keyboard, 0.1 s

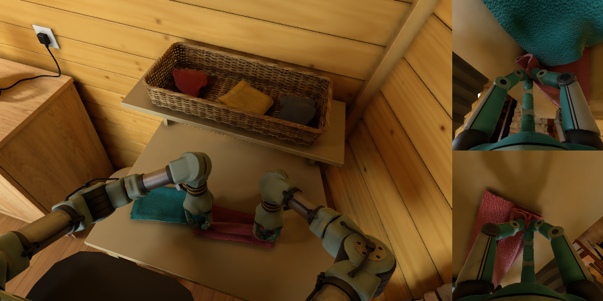R 192 844 313, 6 97 -25, -20 -23 -95, 1, tips 0 -13 145, 5 4 147, -4 4 144. L -19 831 340, 10 94 -31, 21 29 93, 1, tips 0 15 145, 4 -1 147, -6 -2 147. Base. Camera 874, 6 79 61, 100 -7 0

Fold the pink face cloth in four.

R> a1 r12 s3 z43 L> a1 r7 s2 z49
